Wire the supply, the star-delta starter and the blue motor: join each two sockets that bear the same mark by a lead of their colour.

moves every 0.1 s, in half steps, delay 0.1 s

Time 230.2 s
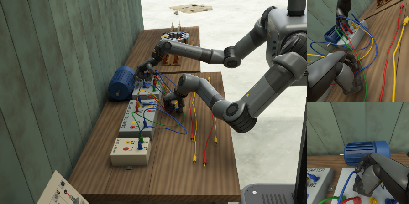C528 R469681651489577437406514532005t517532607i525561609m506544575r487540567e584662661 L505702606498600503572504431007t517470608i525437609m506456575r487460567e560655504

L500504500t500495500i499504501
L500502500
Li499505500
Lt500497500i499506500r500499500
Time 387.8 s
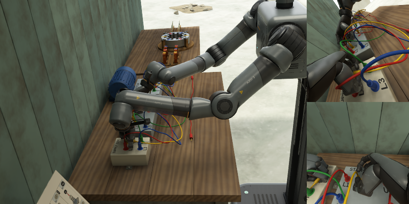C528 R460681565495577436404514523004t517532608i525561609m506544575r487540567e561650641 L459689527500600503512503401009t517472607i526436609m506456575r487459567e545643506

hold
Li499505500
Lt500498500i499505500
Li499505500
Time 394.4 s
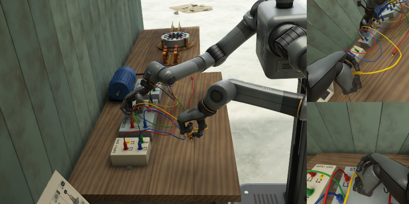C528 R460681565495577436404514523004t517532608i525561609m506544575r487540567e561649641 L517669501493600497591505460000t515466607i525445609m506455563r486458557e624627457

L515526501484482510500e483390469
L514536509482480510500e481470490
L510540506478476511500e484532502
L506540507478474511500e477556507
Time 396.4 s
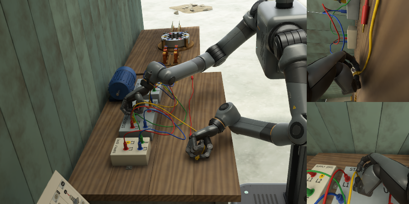C528 R459681565495577436404514523004t517532608i525561609m506544575r487540567e561650641 L522700508482564426598521495000t513466607i525445609m506455563r486458557e604653470

hold
hold
hold
hold
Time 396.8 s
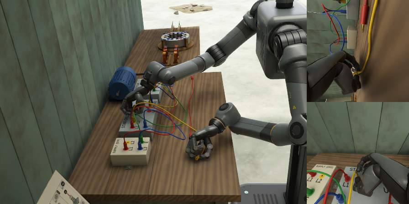C528 R460681565495577436404514523004t517532608i525561609m506544575r487540567e561650641 L522700508482564426598521495000t513466607i525445609m506455563r486458557e604653471

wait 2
Lt503495498i499506497
L500502500t500499500i500501500
Lt500501500i500499500
Lt500501500i500498500
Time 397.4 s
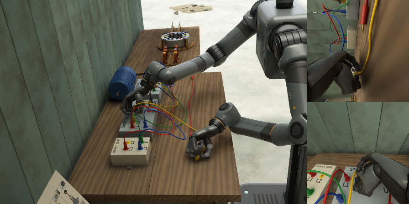C528 R460681565495577436404514523004t517532608i525561609m506544575r487540567e561650641 L522700508482564426598521495000t513466607i525445609m506455563r486458557e604653471

Lt501502500i500497500
Lt501502499i500497500
L500502500t502507500i501490500m500501504r500501504
Lt503506500i501489500m500500506r500502506
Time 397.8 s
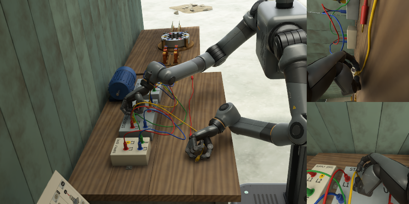C528 R459681565495577436404514523004t517532608i525561609m506544575r487540567e561650641 L522700508482564426598521495003t513469607i525443609m506455563r486458557e604653471

Lt503503501i501489500m500500506r500502507
Lt502499500m500500506r500501505
Lt502498500i500500501m500500505r500500504
Li500503500m500501504
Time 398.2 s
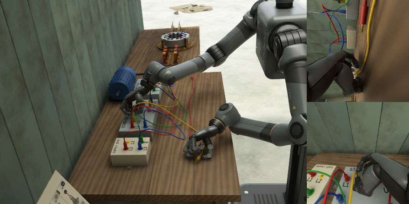C528 R459681565495577436404514523004t517532608i525561609m506544575r487540567e561650641 L522701508482564426598521495014t516473607i526431608m506456570r487460564e604653471

L500498500i500504500r500500502
L500496500t502499501
L500488498t501500501m500500501
L500478500
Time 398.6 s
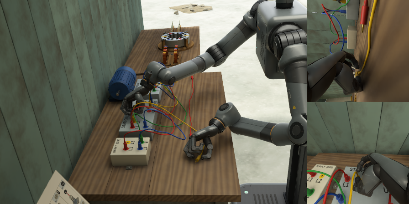C528 R459681565495577436404514523004t517532608i525561609m506544575r487540567e561650641 L522700508482564426598521495010t518472607i526434609m506456574r487460567e604653471

L500468500t499500500
L500458500e493488489
L500466500
L500484500
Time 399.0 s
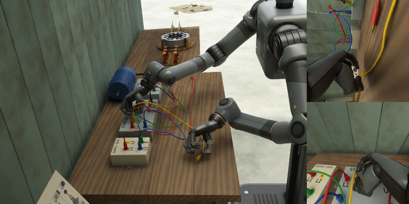C528 R459681565495577436404514523004t517532608i525561609m506544575r487540567e561650641 L522693508482564426598521495010t517472608i526435609m506456575r487460567e604651469

hold
hold
L502504500500510500500
L501510498500520500500
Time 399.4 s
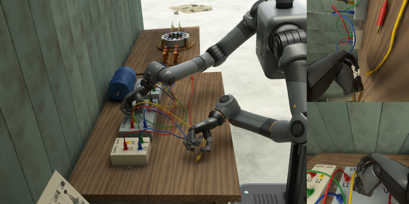C528 R459681565495577436404514523004t517532608i525561609m506544575r487540567e561650641 L522691508482564426598521495010t517472608i526435609m506456575r487460567e603650468

L503518495500526500500
L503524495500530500500
L501530498500522500500
L501532498500512500500
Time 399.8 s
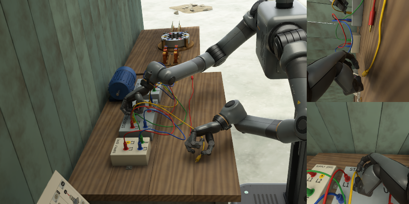C528 R459681565495577436404514523004t517532608i525561609m506544575r487540567e561650641 L522695507468564430595521477010t517472608i526435609m506456575r487460567e606643462

L500526500
L500520500
L500512500
hold
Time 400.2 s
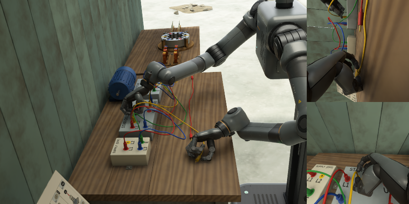C528 R459681565495577436404514523004t517532608i525561609m506544575r487540567e561650641 L521701507465564432593522472010t516472607i526435609m506456575r487460567e606642462

hold
Lt502501501
L500504500t502499500i500502500
L500498500t501496500i499504500
L500494498
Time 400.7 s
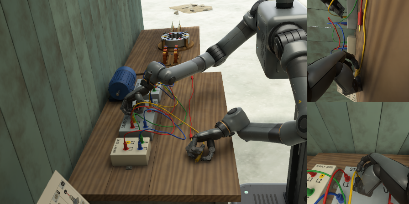C528 R460681565495577436404514523004t517532608i525561609m506544575r487540567e561650641 L521701507465564432593522472009t516472607i526435608m506456575r487460567e606642462

L500492498i500504500
Li499504500
Lt500499500i499504500
Lt500498500i499504500
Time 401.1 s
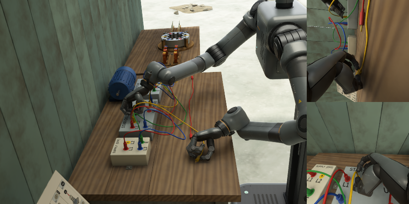C528 R459681565495577436404514523004t517532608i525561609m506544575r487540567e561650641 L521700507465564432594521472003t517468607i525440609m506456575r487460567e606642462

Lt500497500i499504500
L500502500t500499500i500499500
L500504500t501499499i500502499m500500499r500500499
Lt501496498i500504497m500500497r500500497
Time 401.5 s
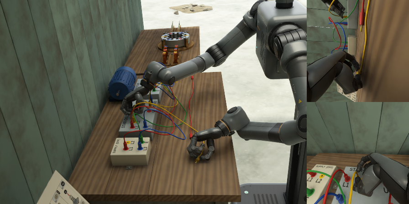C528 R459681565495577436404514523004t517532608i525561609m506544575r487540567e561650641 L521700507465564432594521472000t517467608i525443609m506456575r487460567e606642462

Lt501494497i499507496
Lm500500497r500500497
L502502500t501493497i499508496m500500497r500500497
Lt502493497m500500497r500500497
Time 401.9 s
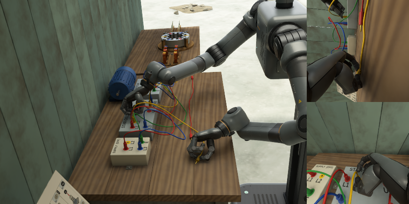C528 R459681565495577436404514523004t517532608i525561609m506544575r487540567e561650641 L521700507465564432594521472000t517466607i525443608m506456572r487460564e606642462

Lm500500497r500500497
Lt502492497m500500497r500500497
L500502500m500500497
Lm500500497r500499498
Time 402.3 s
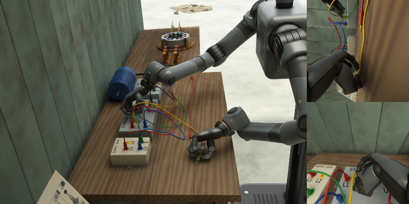C528 R459681565495577436404514523004t517532608i525561609m506544575r487540567e561650641 L521700507465564432593521472000t516466607i525443609m506456568r487460560e606642462

Lm500500497r500499498
hold
hold
Lt503488494i499512493m500499500r500499500
L500502500t505481490i499518488e525514511
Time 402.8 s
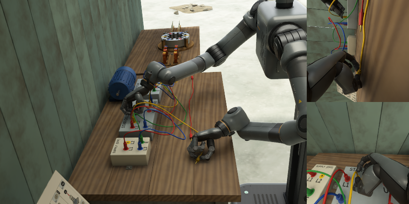C528 R460681565495577436404514523004t517532608i525561609m506544575r487540567e561650641 L521700507465564432593521472000t516466607i525443609m506456564r487459557e606642462

Lt505477486i498521484e551530525
Le563536534
Lt506476485i498522483m500500499r500499499e563536541
Le562534545
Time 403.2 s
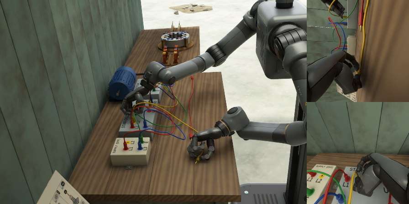C528 R460681565495577436404514523004t517532608i525561609m506544575r487540567e561650641 L521700507465564432594521472000t516466607i525443609m506455564r487458557e615647466

L500502500e561532551
Le561532558
Le558528563
Le555526567
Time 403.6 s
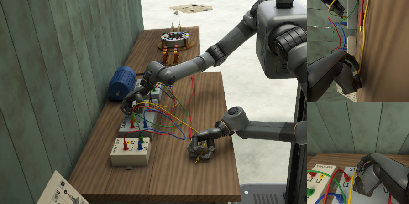C528 R460681565495577436404514523004t517532608i525561609m506544575r487540567e561650641 L521700507465564432594521472000t515466608i525443609m506455564r486457556e628655477

L500502500e550524573
Le546520575
Le541516581
Le538514586
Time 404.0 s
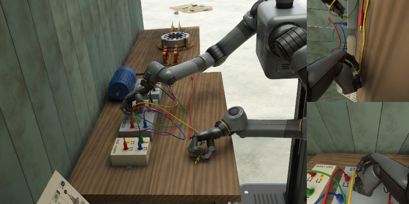C528 R460681565495577436404514523004t517532608i525561609m506544575r487540567e561650641 L521700507465564432594521472000t515466608i525443609m506455564r486457556e639660493

L500500500e526508568
L500494500e514502532
L500484500501502498500t507477486i498521484e506498507
L500474498507502496500t506481489i499518487m500499499r500500499
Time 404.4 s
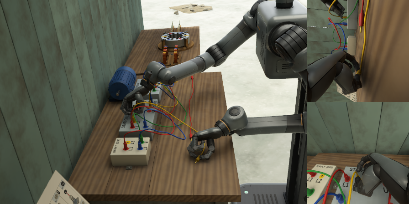C528 R459681566495577436404514523004t517532608i525561609m506544575r487540567e561650641 L521699507465564431594521472000t515466608i525444609m506455564r486457556e645662506

L499462494513502493500t505485492i499514491m500499498r500499498
L498448490520502487500t505488494i499512493r500500499
L493436489525504482500t505487493i499513492m500501500
L486426485526506480500t505484491i499515490r500500501
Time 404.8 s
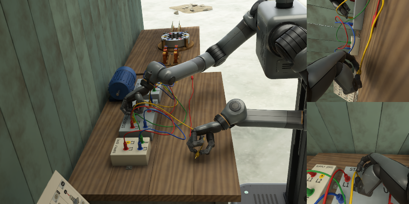C528 R460681565495577436404514523004t517532608i525561609m506544575r487540567e561650641 L521692506468572439594518472001t516466608i525444609m506454562r486456555e644661504

L485432487523506482500t504481490i499517489m500500501r500500501
L488454494516504488500t504479488i499519487
L491470498511502493500t505477486i499520485
L491474498509500496500
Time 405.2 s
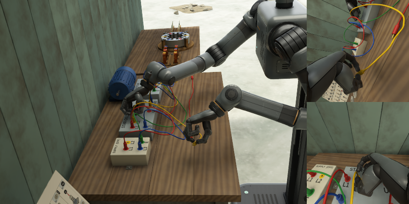C528 R459681565495577436404514523004t517532608i525561609m506544575r487540567e561650641 L519679504476585453595511470000t517466608i525444610m506455563r486457556e636663496

L490472494507500496500t504482489i499517488m500500499r500500499e473532550
L490472494505500495500t503486492i499513491e464554638
L491474496505500495500e448548681
L490472500507502494500t504483490i499515489m500500501r500500501e428524675
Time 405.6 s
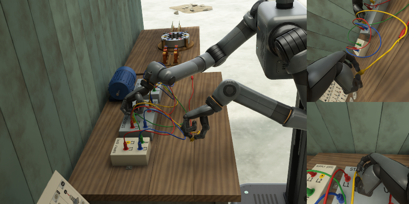C528 R460681565495577436404514523004t517532608i525561609m506544575r487540567e561650641 L517673503478588458595509470000t517466608i525444610m506455562r486457555e629670509

L488472501508502492500t504480488i499518487e417510612
L492482500507502494500t505478486i499519485e448504543
Le483502508
Lt504482490i499516489m500500499r500500499
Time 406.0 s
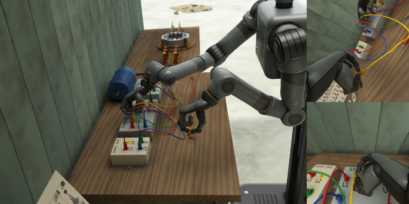C528 R459681566495577436404514523004t517532608i525561609m506544575r487540567e561650641 L515668504482591464595507469000t517466608i525444610m506455563r486457556e615673534

Lt503487493i499512492
hold
hold
L500500498
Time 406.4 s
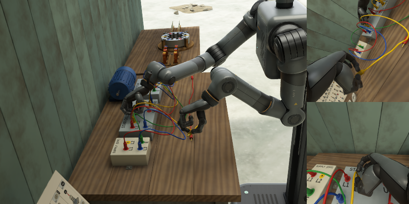C528 R460681566495577436404514523004t517532608i525561609m506544575r487540567e561650641 L515668504482591464595507469000t517466608i525444610m506455562r486457555e615673534

Lt502489494i499510493m500500501r500500501
L502504501495498503500t502491495i499509495
L505512505487494507500t502492496i499507496e546494493
L512524507482492512500t502493496e574486485
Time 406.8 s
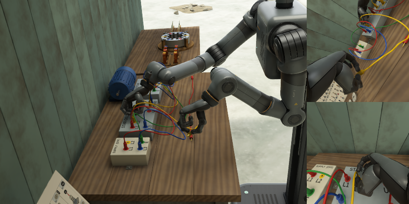C528 R459681565495577436404514523004t517532608i525561609m506544575r487540567e561650641 L515668503481591462595507469001t517466608i525444609m506455563r486457556e616673534

L516534509477490516500i500506496e592478481
L519548510475490516500t502494497e597470475
L519558512475490516500t501494497e585468470
L515570511475490516500e569470472
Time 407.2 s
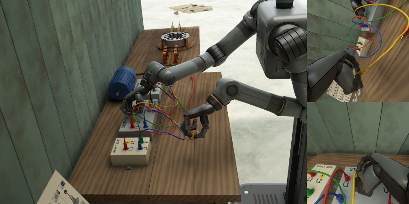C528 R460681565495577436404514523004t517532608i525561609m506544575r487540567e561650641 L518675504476581446596512475001t518467608i525444609m506455563r486457556e634668530

L510576508475492516500t501493496e546478475
L506574507480494513500t502492496i500507496e525488465
L503564505488496509500t502491496i500508495e505498452
R500500500 L502554500493498506500t502490496e496500446
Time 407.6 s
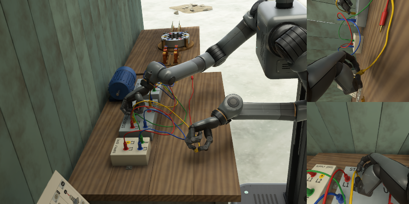C528 R459681565495577436404514523004t517532608i525561609m506544575r487540567e561650641 L520690506471567431596519479001t517467608i525444609m506455563r486457556e645664523

L500540498i499509495e491502451
L500526498t502490495e491500461
L500514498t502492496i500507496e494500473
L502510500t502494497i500505497e495500479
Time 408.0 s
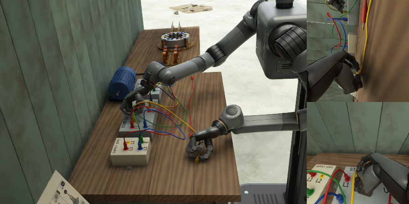C528 R459681565495577436404514523004t517532608i525561609m506544575r487540567e561650641 L520699506470564429595521479001t517466608i525444609m506455563r486457556e643664513

L502512500i499506497e494500481
Lt503493497i500507496e495500487
Lt503492497i499508496
Lt503491496i499509495
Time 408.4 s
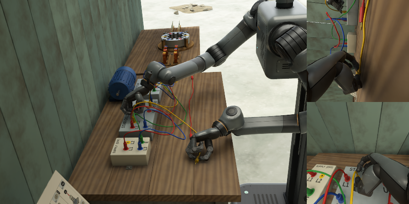C528 R460681566495577436404514523004t517532608i525561609m506544575r487540567e561650641 L520700506470564429595521479001t516466608i525444609m506455563r486457556e642664509

hold
Lt504489495i499511494m500500501
Lt505482490i499517488m500501502r500501501
Lt506476485i498522483m500501501
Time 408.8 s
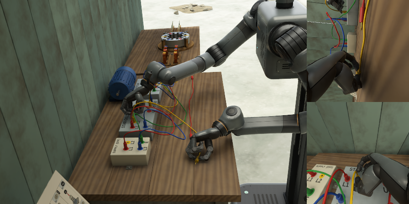C528 R460681566495577436404514523004t517532608i525561609m506544575r487540567e561650641 L520700506470564429595521479001t516466608i525444609m506455563r486457556e642664509

L500506498
L500504498t507475485m500500499
Lr500500499
hold
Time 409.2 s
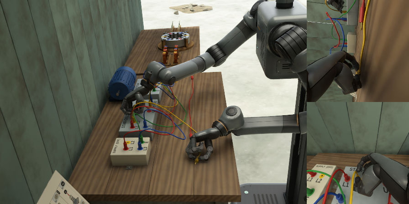C528 R460681566495577436404514523004t517532608i525561609m506544575r487540567e561650641 L520700506470564429595521479000t515466608i525444609m506456564r486458557e642664509

hold
L503498497
L507492494
L509482486t508477486i499521484r500499500
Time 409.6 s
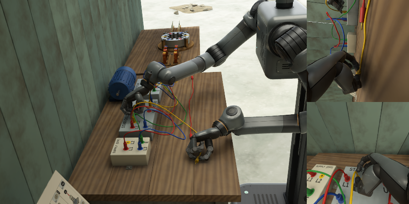C528 R459681566495577436404514523004t517532608i525561609m506544575r487540567e561650641 L521700506470564429595521479000t515466608i525444609m506455564r486458556e642664509

L508474480t507481488i499518487m500499499r500499499
L500464475503500497500t506485492i499514491m500499498
L491456471509500494500t505488493i499512492
L483446471514502491500t505486492i499513492m500500499
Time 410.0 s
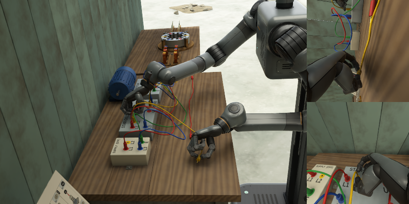C528 R460681565495577436404514523004t517532608i525561609m506544575r487540567e561650641 L522693501471566431596520479000t516466608i525444609m506455562r486457555e644662507

L475438473520506487500t505484491i499515490m500500501r500500501e464506459
L466428479525506484500t505481489i499517488e441514450
L460422487529506483500t505479487i498519486e417520452
L452418497528508481500t506477485i499521484
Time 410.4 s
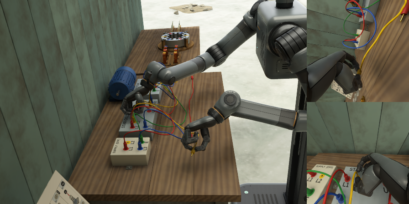C528 R460681565495577436404514523004t517532608i525561609m506544575r487540567e561650641 L516680496476579443597513478000t517466608i525444609m506455563r486457556e636664499

L444416507528508481500t506475483i498523482
L438418515528506481500
L432418518528506481500
L426420519528508481500t507475483
